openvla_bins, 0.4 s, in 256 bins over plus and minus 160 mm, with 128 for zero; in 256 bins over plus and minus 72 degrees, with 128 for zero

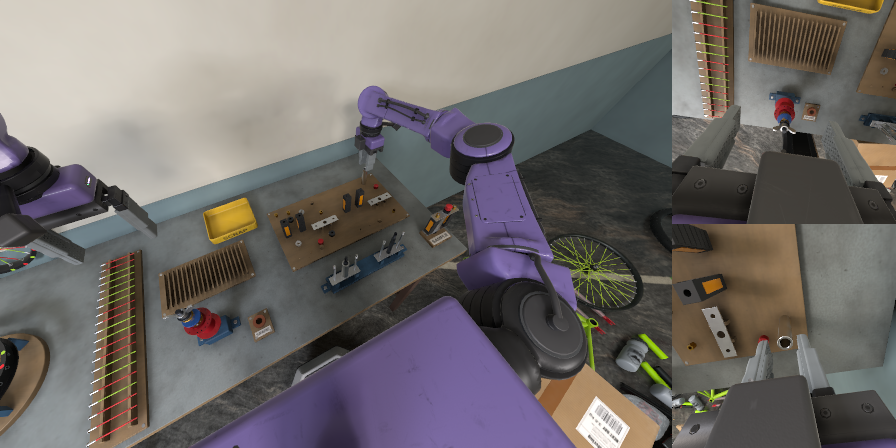R 106 -213 793, 0 59 81, -48 -71 51, 30. L -357 26 359, 0 58 82, 89 -37 26, 94. Base. Head -27 55. Camera 620, 0 -58 -82

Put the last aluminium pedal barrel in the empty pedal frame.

129 140 146 128 128 128 82 128 128 128 128 128 128 255 128 128 128 128 128
